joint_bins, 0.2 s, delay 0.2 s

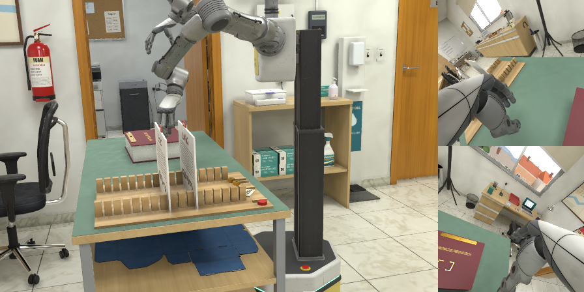R joints 101 32 -61 96 -111 99 -98, 557 77 1283, 0 0 -100, 100 0 0, 104, tips 9 -10 133, 25 112 135, 7 113 135, -11 113 131. L joints 87 81 -113 111 -121 76 -45, 497 473 985, 1 0 -100, -23 -97 0, 35, tips 14 -24 134, 26 -75 135, 7 -75 135, -11 -43 71. Torso joints 831. Base. Camera 212 2231 1333, 5 -97 -23, -100 -4 -3

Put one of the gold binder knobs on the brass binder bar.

128 128 128 128 128 128 128 255 128 128 128 128 128 128 128 128 128 128 128 128 126 143 121 123 138 129 140 75 128 128 128 128 127 128 128 127 128 128 128 129 128 128 128 128
